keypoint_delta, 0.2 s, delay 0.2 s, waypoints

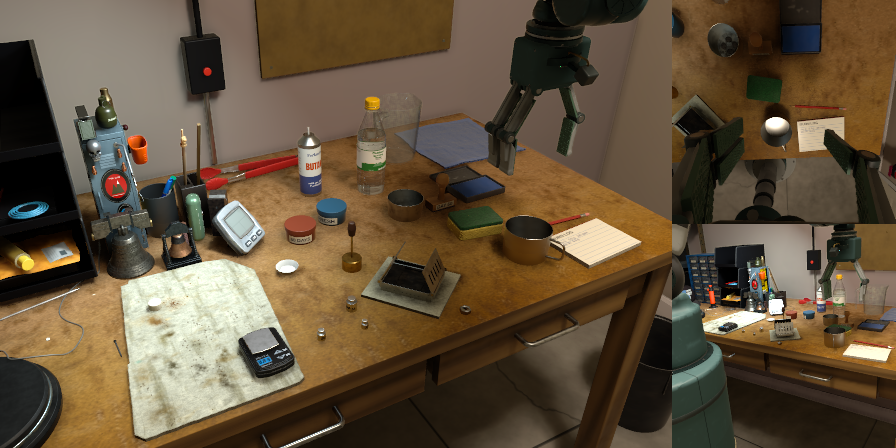R 351 459 986, 1 100 1, 92 -1 40, 130. Camera 1426, -1 52 85, 100 1 0

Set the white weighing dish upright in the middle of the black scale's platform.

R434556464518499505478502493
